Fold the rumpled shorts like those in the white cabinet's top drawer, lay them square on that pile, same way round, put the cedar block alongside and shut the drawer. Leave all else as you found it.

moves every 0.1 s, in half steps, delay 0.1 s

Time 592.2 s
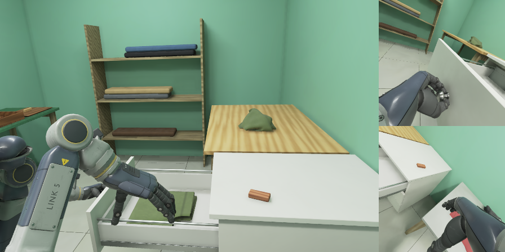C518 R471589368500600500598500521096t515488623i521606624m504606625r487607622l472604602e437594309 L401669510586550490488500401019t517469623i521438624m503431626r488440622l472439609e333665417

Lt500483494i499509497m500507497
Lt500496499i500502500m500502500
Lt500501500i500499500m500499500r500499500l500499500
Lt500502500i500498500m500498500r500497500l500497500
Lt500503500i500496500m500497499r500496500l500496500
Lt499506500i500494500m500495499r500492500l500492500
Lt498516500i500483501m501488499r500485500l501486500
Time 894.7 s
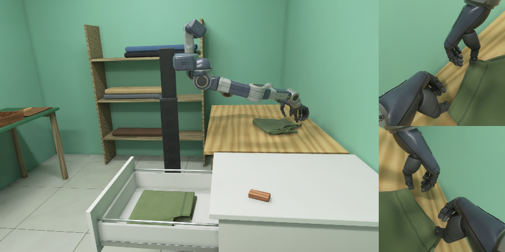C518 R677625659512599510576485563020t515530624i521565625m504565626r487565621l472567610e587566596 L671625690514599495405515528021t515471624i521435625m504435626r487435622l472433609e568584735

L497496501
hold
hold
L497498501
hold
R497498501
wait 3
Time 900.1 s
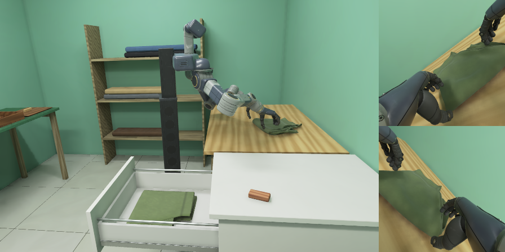C518 R619625626521597507593478529062t515508625i521585625m504585626r487586622l472588609e543572548 L610624681523597500403523501062t515492624i521415625m504414626r487414622l473412609e536611745

R499528502 L499530502
R499524502 L499524502
R497516501 L497518501
R497512501 L497512501
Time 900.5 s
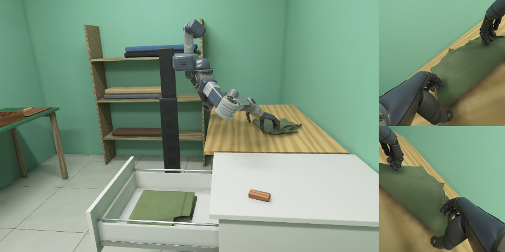C518 R619631626521597507593478529062t515508625i521585625m504585626r487586622l472588609e541576549 L610631681523597500403523501062t515492624i521415625m504414626r487414622l473412609e532613745

L497506501
hold
hold
Rt500504500i500495501m500496500r500496500l500495500 Lt500494500i500505500m500504500r500504500l500503500
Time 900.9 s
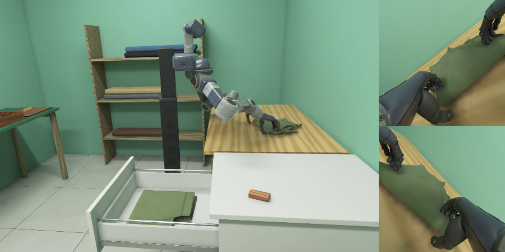C518 R619632626521597507593478529062t515508625i521585625m504585626r487586622l472588609e541576549 L610632681523597500403523501062t515491624i521415625m504414626r487414622l473412609e532613744

R502502501i500494501m500495500r500495500 L502502501t500493500m500505500r500505500l500504500
R503502502i500495500m500495500r500495500l500495500 L503502502i500505500m500505500
R505502503t500504500i500495500m500494500r500495500l500495500 L504500500t500495500i500505500m500505500r500505500l500503500
R505502503t500505500i500494500m500494500r500495500l500495500 L504500500t500496500i500505500m500505500r500505500l500503500
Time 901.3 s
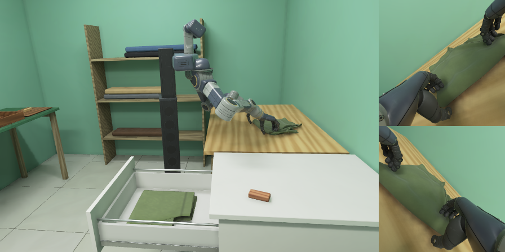C518 R619632626521598507593478529055t515510624i521579626m504580626r487581622l472582609e542576549 L611632681523597500403523501051t515485624i521419625m504419626r487419622l473416610e532613744

R503502502i500495500m500494500r500495500l500495500 L504500500i500505500m500506499r500505500l500503500
R503502502t500505500i500494500m500494500r500495500l500495500 L503500502t500497500i500505500m500506500r500505500l500503500
R503502502t500505500i500493500m500494500r500495500l500495500 L503500502t500497500i500505500m500505500r500506500l500503500
R505502503t500505500i500493500m500494500r500495500l500495500 L504500500t500496500i500505500m500505500r500506500l500503500
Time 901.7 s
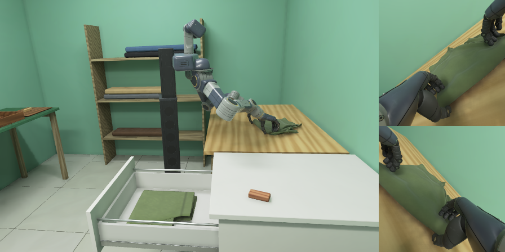C518 R620632627521598507593478529042t515515624i521571626m504572626r487574622l472575609e543576550 L612632681523597500403523501040t516482624i521426625m504427626r487427622l473421610e533612744

R505502503t500505500i500493500m500494500r500495500l500495500 L504500500i500505500m500506500r500506500l500503500
R503502502t500505500i500493500m500494500r500495500l500495500 L504500500t500496500i500505500m500505500r500506500l500503500
R503502502t500506500i500493499m500494499r500495500l500495500 L504502500t500496500i500505500m500505500r500506500l500503500
R505502503t500506500i500493499m500493499r500495500l500495500 L504502500t500496500i500505500m500506500r500506500l500503500
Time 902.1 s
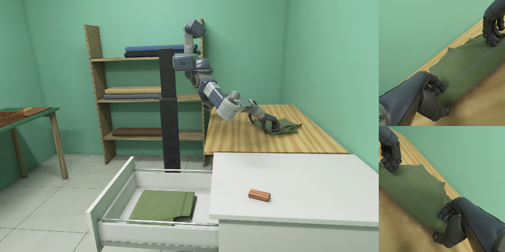C518 R621632627521597506593478529031t515519624i521564626m504566626r487569622l472569609e544576550 L613632681523597500403523501033t515479624i521430626m504432626r487433622l473424610e534612744

R505502503t500506500i500493500m500494500r500495500l500495500 L503502502t500495500i500506500m500506500r500506500l500503500
R505504503t500506500i500495500m500495500r500495500l500495500 L503502502t500495500i500506500m500506500r500506500l500504500
R503504502t500506500i500494500m500494500r500495500l500495500 L504502500t500494500i500506500m500506500r500506500l500504500
R503504502t500507499i500493499m500494499r500495500l500495500 L504502500t500494499i500507499m500507499r500506500l500504500
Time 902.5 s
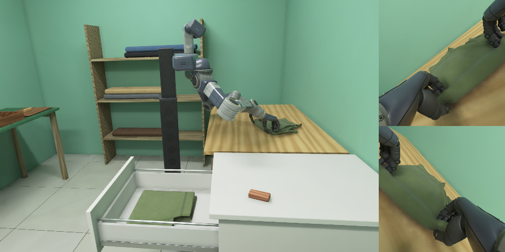C518 R623633628522597507593477529020t515524625i521557626m504560626r487562622l472562609e545576551 L615633681523597500403523501024t515476625i521436626m504439626r487441622l473429610e535612744

R506504501t500508499i500493499m500493499r500495500l501495500 L506502501t500493499i500508499m500507499r500506499l500505500
Rt500506500i500493499m500493499r500495500l501495500 L506504501t500493499i500507499m500507499r500506499l500505500
R503502502t501503500i500493499r500495500l500495500 Lt500498500i500506500m500506500r500506500l500506500
R503504502i500493498m500493499r500495500l500495500 L503502502i500506500m500506500r500505500l500506500
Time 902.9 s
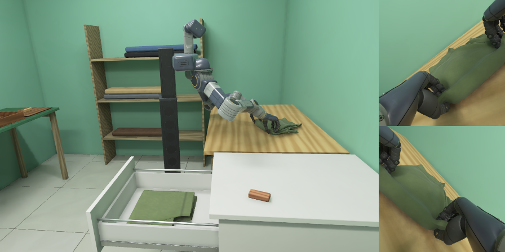C518 R624632628522597507593477529014t514524625i522552626m504555626r487555622l473556609e546576551 L616633681523597500403523501017t515475625i521442626m504444626r487449622l472435610e535611744

R506504501m500493499r500494500l500495500 L504504500i500507499m500507499r500504500l500506500
Rt500505499i499498499m500493499r500494500l500495500 L504504500i500508499m500508499l500506500
R502506501t501520496i499494498m500496498r500495500l500496500 Li500508498l501506500
Rt503532491i498489495m501494496 Li500507498m501503498l501506499
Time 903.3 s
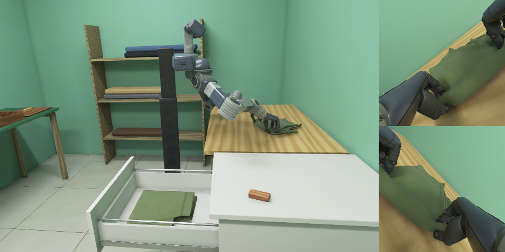C518 R625632628522597507593477529011t515522625i521546624m504550626r487549622l472550609e547576551 L617632681523597500403523501015t515478625i521448626m503450627r487453622l472443610e536611744

Rt504541485i498484492m501492494 Lt501481496i499508497m501506497l501508499
R501504498m501491495 Lt502469491i498513494m501508495
L497504501t503461486i498518492m501511495l500504500
hold
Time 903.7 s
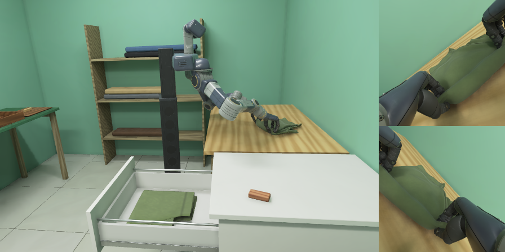C518 R625632628522597507593477529006t515528625i521548625m503550625r487548622l472549609e547576551 L617632681523597500403523501008t515472625i520449625m503450626r487453622l473450609e536611744

Rm501490495 Lm502511494
Lt503467487i499520492
Rt504536485
Lt503466486i499520491
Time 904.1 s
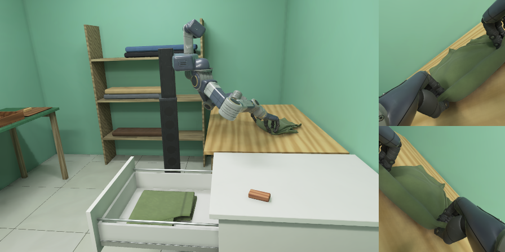C518 R625632628522597507593477529005t515528625i521548625m502550625r487548622l472549609e547576551 L617632681523597500403523501006t516471625i521450625m502451626r487453622l472451609e536611744

Lt503464486i498519491
hold
R499502497 L501506503
R499498497 L501502503
R501492498498502499500 L499496502500500500500
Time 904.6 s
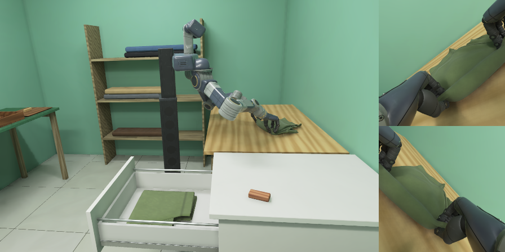C518 R625632628522597507593477529005t515529625i521548625m502550625r487547622l472549609e547576551 L617632681523597500403523501005t516470625i521449626m502451626r487453622l472451609e536611744

R499486497499502497500 L499488502501500498500
R499478497 L499482502500500496500
R498470496500500496500 L499474502500500496500
R498466496501500494500 L498468503500500496500
